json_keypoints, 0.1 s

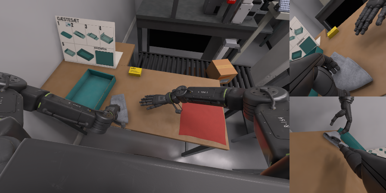R 443 0 816, -1 24 -97, -6 97 24, 25, tips 47 87 63, 22 121 81, 3 129 86, -15 122 81, -34 104 70. L 344 194 859, 0 0 -100, -99 -10 0, 50, tips 13 -8 105, 18 -70 105, 3 -70 105, -11 -71 102, -23 -73 92. Base. Head 8 59. Camera 121 10 1472, 51 7 -86, 14 -99 0
{"right": {"points": [444.1, -28.1, 932.7, 444.2, -21.8, 810.7, 441.6, 22.1, 821.4], "thumb": [46.6, 87.1, 63.0], "index": [22.1, 120.8, 81.2], "middle": [3.4, 129.0, 85.7], "ring": [-14.6, 122.2, 81.3], "little": [-33.7, 104.5, 70.3]}, "left": {"points": [343.5, 193.1, 979.2, 309.4, 190.1, 859.1, 378.6, 197.2, 859.4], "thumb": [12.6, -8.1, 104.8], "index": [17.8, -70.3, 105.4], "middle": [3.1, -70.3, 105.4], "ring": [-10.8, -70.6, 101.9], "little": [-23.2, -72.5, 91.5]}, "base": [0.0, 0.0, 0.000], "head": [0.145, 1.027]}

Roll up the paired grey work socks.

{"right": {"points": [439.6, -33.3, 932.5, 438.7, -26.5, 810.6, 435.9, 16.8, 821.3], "thumb": [47.1, 87.1, 62.7], "index": [22.2, 120.7, 81.3], "middle": [3.4, 128.4, 85.4], "ring": [-14.5, 122.1, 81.3], "little": [-34.2, 104.5, 69.7]}, "left": {"points": [336.6, 192.6, 976.7, 306.6, 188.8, 855.6, 375.3, 195.8, 858.0], "thumb": [12.7, -8.5, 104.7], "index": [17.7, -70.2, 105.3], "middle": [3.2, -70.3, 105.4], "ring": [-10.8, -70.7, 101.9], "little": [-23.1, -72.6, 91.5]}, "base": [0.0, -0.2, 0.000]}
